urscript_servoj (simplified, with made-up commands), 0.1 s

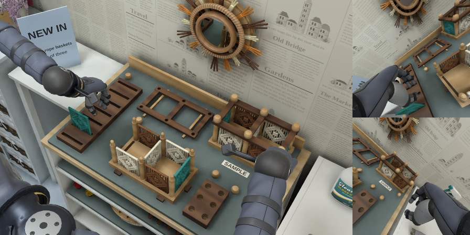R joints 83 75 -78 97 84 -58 8, 568 -397 1017, 1 0 -100, 96 26 1, 9, tips 15 30 124, 15 64 125, 6 44 74, -10 40 66, -21 39 59. L joints 90 43 -97 131 48 -90 100, 459 127 963, 1 -1 -100, -99 -16 -1, 20, tips 15 -29 125, 24 -64 126, 6 -64 125, -10 -40 66, -21 -39 59. Torso joints 690. Base. Camera -23 -618 1931, 48 43 -76, 68 -74 1
right: servoj([1.4487, 1.3027, -1.3596, 1.6977, 1.4625, -1.0179, 0.1451])
right: rq_move(230)
right: set_thumb([0.015, 0.030, 0.124])
right: set_index([0.015, 0.064, 0.125])
right: set_middle([0.006, 0.044, 0.074])
right: set_ring([-0.010, 0.040, 0.066])
right: set_little([-0.021, 0.039, 0.059])
left: servoj([1.5641, 0.7507, -1.6883, 2.2949, 0.8401, -1.5747, 1.7467])
left: rq_move(203)
left: set_thumb([0.015, -0.029, 0.125])
left: set_index([0.024, -0.064, 0.126])
left: set_middle([0.006, -0.064, 0.125])
left: set_ring([-0.010, -0.040, 0.066])
left: set_little([-0.021, -0.039, 0.059])
set_torso([0.690])
set_base([0.000, 0.000, 0.0000])

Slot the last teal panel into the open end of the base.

right: servoj([1.4511, 1.3028, -1.3584, 1.6962, 1.4642, -1.0215, 0.1430])
right: set_index([0.015, 0.063, 0.125])
right: set_middle([0.006, 0.043, 0.074])
left: servoj([1.5752, 0.9194, -1.7321, 2.4006, 0.8069, -1.5274, 1.6953])
left: rq_move(202)
set_torso([0.689])
set_base([0.000, 0.000, 0.0001])
